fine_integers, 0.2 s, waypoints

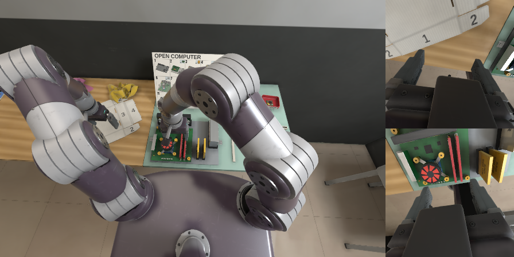R 320 92 167, 0 0 -100, 1 -100 0, 76. L 369 425 152, 1 0 -100, 0 -100 0, 94. Base. Camera 7 6 812, 48 2 -88, 5 -100 0
31952,9227,16722,-31381,-134,-57,7633,36873,42536,15213,-31404,-1,-80,9400,0,0,0

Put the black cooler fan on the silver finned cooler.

31494,4884,18946,-31467,-137,8,7633,36879,42533,15209,-31388,-3,-98,9400,19,0,0
